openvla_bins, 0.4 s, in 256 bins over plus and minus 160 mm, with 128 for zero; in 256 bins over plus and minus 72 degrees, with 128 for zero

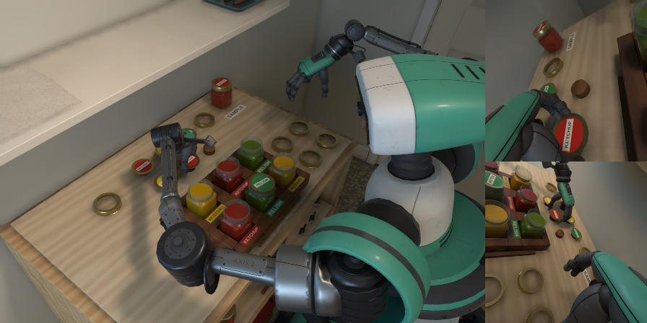R 199 -203 1132, -4 72 69, -99 8 -14, 89, tips 15 -6 125, 24 99 126, 6 99 126, -10 40 66, -22 39 59. L -162 -3 1109, -3 69 72, -11 72 -69, 61, tips 15 -9 124, 24 -86 125, 6 -85 125, -10 -40 64, -21 -39 58. Base. Camera 812, 4 -72 -69

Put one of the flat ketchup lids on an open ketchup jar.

128 128 128 128 128 128 237 128 128 128 128 128 128 128 128 128 128 128 128 128 128 128 155 112 84 128 128 128 157 128 128 128 128 128 128 128 128 128 128 128 128 128 128 128 128 128 128
